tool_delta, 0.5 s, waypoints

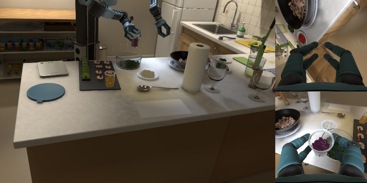R 25 476 1712, 51 50 -70, -81 0 -59, 50, tips 19 -33 130, 19 33 131, -19 33 131, -19 -32 131. L 280 497 1945, 52 81 -27, -71 58 40, 15, tips 19 16 131, 19 -15 131, -19 -16 131, -19 15 131. Base. Camera 1570, 4 47 88, 100 -9 0

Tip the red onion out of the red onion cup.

R494492494500500500486t500506499i500489498m500490498r500510498 L501500500500500500501t500500500i500500500m500500500r500500500 B500500500
